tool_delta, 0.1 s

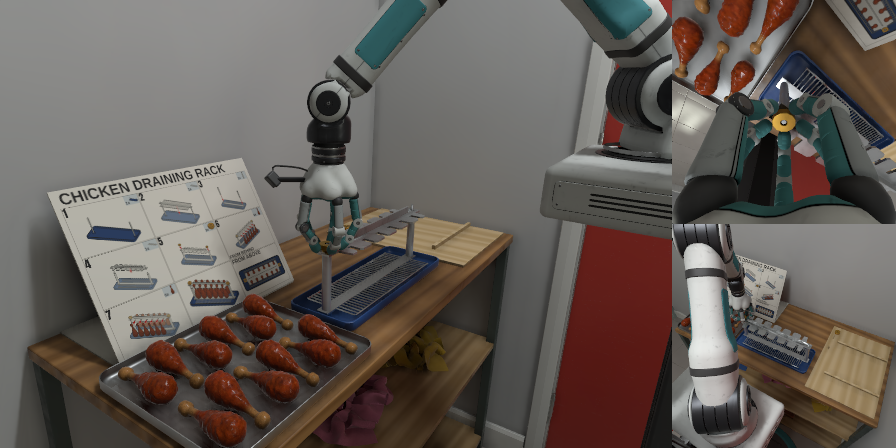R -11 299 827, 0 100 0, 78 0 63, 33, tips 0 -24 147, 23 -8 146, 14 20 147, -14 20 147, -22 -8 146. Base. Camera 1234, 1 30 95, 100 -2 0

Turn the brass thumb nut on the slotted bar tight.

R500500500500500494499i500500500m500500500r500500500l500500500 B500500500
